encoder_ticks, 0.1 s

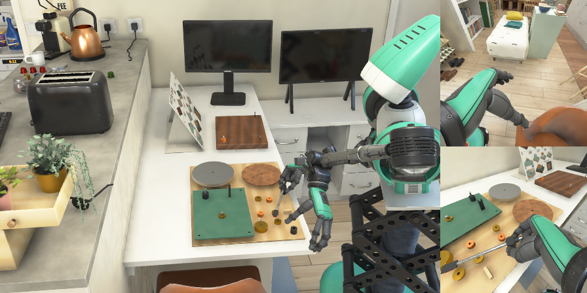R joints 14 18 -52 130 -29 -92 106, 418 -11 70, 41 42 -81, 71 -70 -1, 8, tips 15 31 124, 15 64 125, 7 43 65, -10 41 57, -21 40 52. L joints 0 126 1 144 -103 96 24, 347 412 215, 50 35 -79, 65 -76 7, 96, tips 15 12 123, 21 -106 124, 4 -106 125, -13 -107 122, -28 -104 102. Torso joints 206. Base. Camera 359 1374 1034, 19 -85 -49, -98 -21 -2
2206,2250,1455,3522,1723,1004,3249,8,15,31,124,15,64,125,7,43,65,-10,41,57,-21,40,52,2049,3479,2058,3683,881,3143,2324,96,15,12,123,21,-106,124,4,-106,125,-13,-107,122,-28,-104,102,206,0,0,2048

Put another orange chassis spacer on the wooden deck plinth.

2207,2250,1456,3523,1724,1003,3249,0,17,47,118,18,48,119,7,44,63,-11,42,56,-21,40,52,2050,3478,2057,3683,881,3142,2324,96,15,12,123,21,-106,124,4,-106,125,-13,-107,122,-28,-104,102,206,0,0,2048
